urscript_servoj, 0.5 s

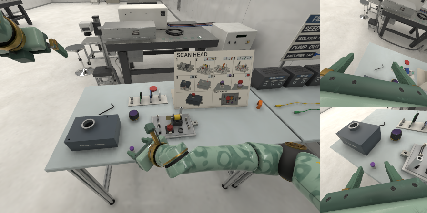R joints 62 19 -92 117 34 -67 -107, 396 107 72, 47 64 -61, 81 -59 0, 61. L joints 78 66 -44 117 90 -116 -86, 537 405 355, 72 27 -64, 34 -94 -1, 110. Torso joints 350. Base. Camera 144 6 531, 72 5 -69, 7 -100 0
servoj([1.0887, 0.3301, -1.5980, 2.0394, 0.5862, -1.1723, -1.8700]) # right
rq_move(113) # right
servoj([1.3697, 1.1575, -0.7729, 2.0344, 1.5704, -2.0321, -1.5071]) # left
rq_move(0) # left
set_torso([0.350])
set_base([0.000, 0.000, 0.0000])

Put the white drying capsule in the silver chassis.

servoj([1.0962, 0.3499, -1.6385, 1.9778, 0.5191, -0.9551, -1.9885]) # right
